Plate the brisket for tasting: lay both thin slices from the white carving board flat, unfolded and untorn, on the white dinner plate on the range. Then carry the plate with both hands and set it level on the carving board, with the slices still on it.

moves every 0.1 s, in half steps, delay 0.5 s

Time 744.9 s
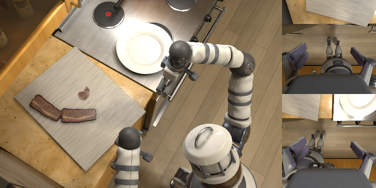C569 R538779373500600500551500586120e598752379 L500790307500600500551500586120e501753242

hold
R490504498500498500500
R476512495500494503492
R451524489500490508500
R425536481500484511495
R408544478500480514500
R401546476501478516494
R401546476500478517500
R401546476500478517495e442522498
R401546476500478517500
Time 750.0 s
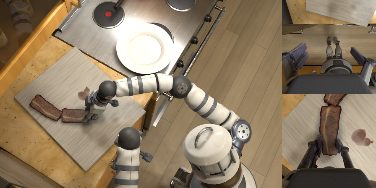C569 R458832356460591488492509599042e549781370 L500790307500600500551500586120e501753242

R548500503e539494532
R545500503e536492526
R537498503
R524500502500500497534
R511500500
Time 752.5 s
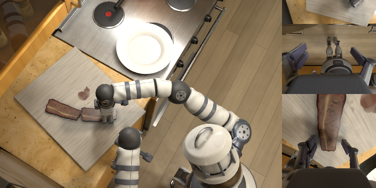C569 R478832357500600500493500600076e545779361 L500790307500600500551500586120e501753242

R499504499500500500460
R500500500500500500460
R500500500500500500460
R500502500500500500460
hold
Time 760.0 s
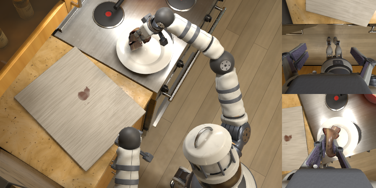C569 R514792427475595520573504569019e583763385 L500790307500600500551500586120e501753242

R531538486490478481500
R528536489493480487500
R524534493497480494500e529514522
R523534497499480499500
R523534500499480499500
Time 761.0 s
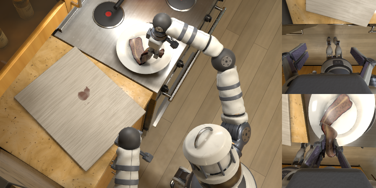C569 R529811420498600501542500591019e590769392 L500790307500600500551500586120e501753242

R520532500499482499500
R516526502499486499500
R510518502500490497500
R506508500
hold
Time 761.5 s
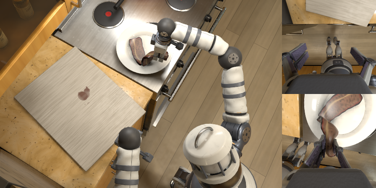C569 R534819420499600501526500597019e597773396 L500790307500600500551500586120e501753242

R500500500
hold
hold
hold
hold
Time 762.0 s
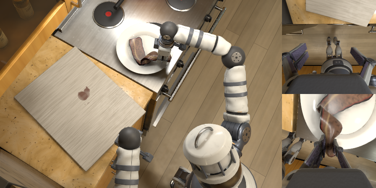C569 R537824420500600500517500599019e600775397 L500790307500600500551500586120e501753242

R503498503500494500500
R507498507500486500500
R513496513500478500500
R517494517500468500500
R518494519500464500500
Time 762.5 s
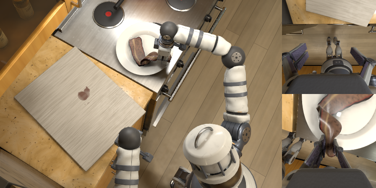C569 R537824420500600500517500599019e599775397 L500790307500600500551500586120e501753242

R518494519500462500500e511512506
R517496520500462500500
R514498520500462500500
R508498523500462500500
R503500525503462500500
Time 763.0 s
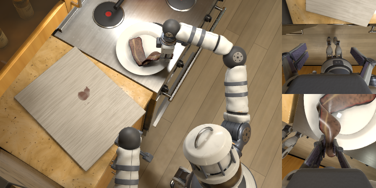C569 R540823423500600500495500600019e601776398 L500790307500600500551500586120e501753242

R497504528503462500500
R494506531503462500500
R490508530503462500500
R487510530503462500500
R483510528503462500500
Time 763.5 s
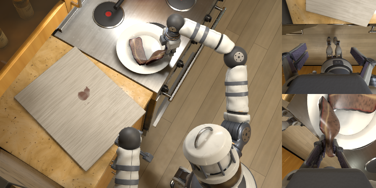C569 R543822429500600500462500592019e602778398 L500790307500600500551500586120e501753242

R481510527503462500500
R480510522504462501500
R479512518504462501500
R476512515504462501500
R477512514504464501500
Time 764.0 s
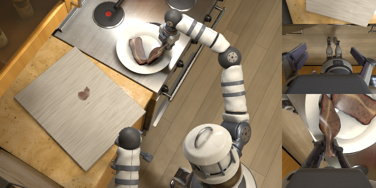C569 R540825437500600501430499572019e595779398 L500790307500600500551500586120e501753242

R483508511504472501500
R489506508501482501500
R493502504501492501500
hold
hold
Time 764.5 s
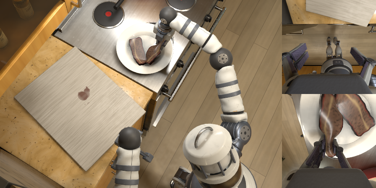C569 R535827441498600503412497547019e588781398 L500790307500600500551500586120e501753242

hold
R500502500
R501504499500502500500
R501508496500504500500
R501512496500504500500
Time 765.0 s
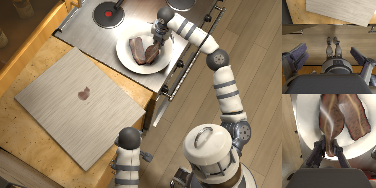C569 R533828442497600504408496540019e586782398 L500790307500600500551500586120e501753242

R500510497500504500500
R501506499
R501502499
hold
hold
hold
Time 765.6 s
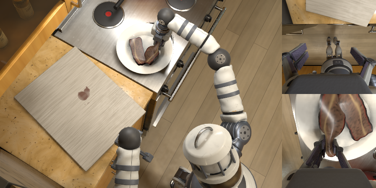C569 R533830442497600504409496542019e588782398 L500790307500600500551500586120e501753242

R500500500500500500507
hold
hold
hold
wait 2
R499498499500500500508
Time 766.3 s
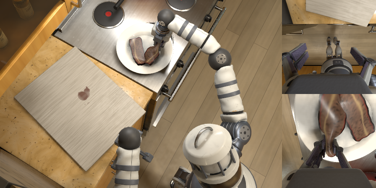C569 R534831442497600504410496543019e588782398 L500790307500600500551500586120e501753242

hold
hold
hold
R500498500500500500507
hold
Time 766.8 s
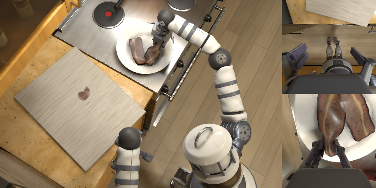C569 R533831441497600504410496543035e588782398 L500790307500600500551500586120e501753242

hold
hold
R500500500500500500508
hold
hold
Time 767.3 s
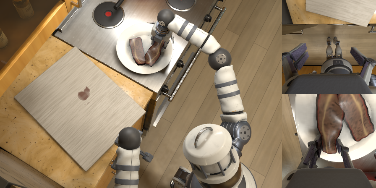C569 R533830441497600504410496543042e588782398 L500790307500600500551500586120e501753242

hold
R500500500500502500507
hold
R500500500500500500500
hold
R500500500500500500507
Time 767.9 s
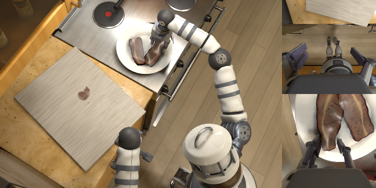C569 R533830441497600504410496542050e588782398 L500790307500600500551500586120e501753242

hold
hold
hold
hold
hold
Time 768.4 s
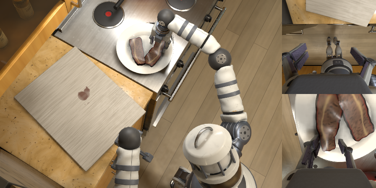C569 R533830441497600504410496543065e588782398 L500790307500600500551500586120e501753242

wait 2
R500494500
R500486500
R499472499
R497458500e485492490
R504446504503500503500e497488491
R518442513510500507500
R532440524517500512500
R543450530520500512500
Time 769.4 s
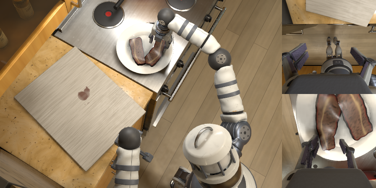C569 R533826441497600504410496543064e587781398 L500790307500600500551500586120e501753242

R541460530518500510500
R532470524513500507500
R520482514507500504500
hold
hold
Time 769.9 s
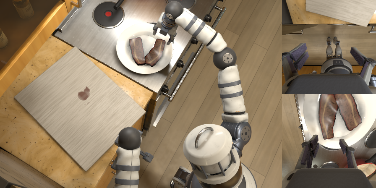C569 R539813446490598514410485542064e595776397 L500790307500600500551500586120e501753242

hold
R503502500501500504489 L498504516507498499461
R504502501504500510478 L497510534513496496460
R510506504508498517500 L495518561523494495460
R513508504510496524500 L493526585531490492500
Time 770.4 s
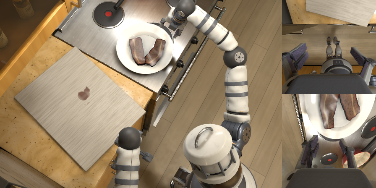C569 R544809449486597521411479541064e601776397 L500790307500600500551500586120e501753242

R516512504511496528500e582554512 L492530597538488491460
R514510506511496531500e573566512 L490528599541488491460e473530512
R514510506511496531500e571570507 L492528600541490491463e473532515
R514510506511496531500e565570501 L492528600541490491500e473534515
R516508504512496533500e562568495 L492526600541488491500
